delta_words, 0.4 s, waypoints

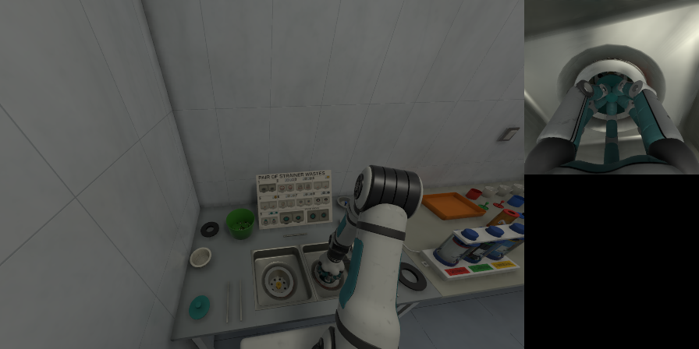R 309 868 415, 0 100 0, -85 0 -53, 15, tips 0 -15 147, 15 -4 146, 9 12 147, -9 13 147, -15 -5 146. Base. Camera 1649, 0 57 82, 100 0 0

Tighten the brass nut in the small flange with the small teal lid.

R down 4 close 1t500527480i467511471m477468468r521470471l534512471 B500499500
